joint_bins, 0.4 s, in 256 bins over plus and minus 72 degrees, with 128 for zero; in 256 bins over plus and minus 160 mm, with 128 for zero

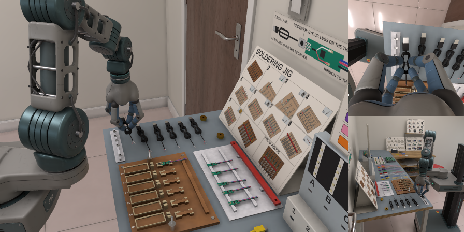R joints 1 -69 11 123 0 46 95, 349 287 879, 0 0 -100, 88 -47 0, 24, tips 0 -22 156, 21 0 156, 0 21 156, -21 0 156. Torso joints 551. Base. Camera 454 -601 1459, 5 84 -53, 100 -7 -2

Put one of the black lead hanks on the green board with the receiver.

140 123 120 136 128 128 74 15 128 128 128 128 128 128 128 128 128 128 128 128 128 128 128 128
